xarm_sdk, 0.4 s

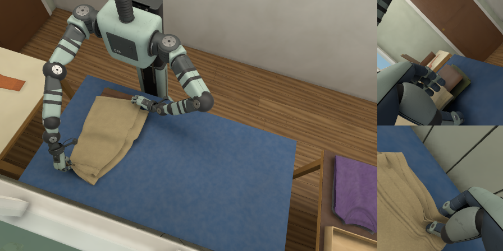R 679 -68 31, -10 12 -99, 95 30 -6, 0, tips 12 32 104, 18 43 106, 3 43 106, -11 39 102. L 210 82 43, -13 -49 -86, 2 87 -50, 47, tips 14 -8 104, 18 -68 105, 3 -68 105, -10 -69 102. Base. Camera 753 515 1175, -42 -9 -91, -37 93 7
right.set_servo_cartesian([679.2, -67.7, 30.5, -176.7, -8.4, 107.2])
right.set_gripper_position(0)
right.move_thumb(12.4, 31.6, 104.3)
right.move_index(18.2, 43.0, 105.8)
right.move_middle(3.3, 43.0, 106.4)
right.move_ring(-10.8, 38.5, 101.9)
left.set_servo_cartesian([210.2, 82.0, 43.0, -149.8, -6.0, 175.5])
left.set_gripper_position(499)
left.move_thumb(13.7, -8.4, 104.3)
left.move_index(17.8, -68.3, 105.1)
left.move_middle(3.5, -68.3, 105.1)
left.move_ring(-10.3, -69.1, 101.9)
base.move(0.0, 0.0, 0.0)

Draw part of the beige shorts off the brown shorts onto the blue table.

right.set_servo_cartesian([679.3, -67.9, 30.1, -176.7, -8.5, 107.2])
right.move_thumb(18.5, 70.9, 79.6)
right.move_index(14.2, 16.5, 89.9)
right.move_middle(4.1, 29.3, 97.7)
right.move_ring(-10.7, 38.2, 101.7)
left.set_servo_cartesian([211.3, 76.6, 42.7, -149.7, -5.8, 175.5])
left.set_gripper_position(459)
left.move_thumb(11.4, -12.4, 104.3)
left.move_index(17.7, -66.4, 105.1)
left.move_middle(3.5, -66.9, 105.1)
left.move_ring(-10.3, -67.5, 101.9)
base.move(0.2, -0.1, 0.0)
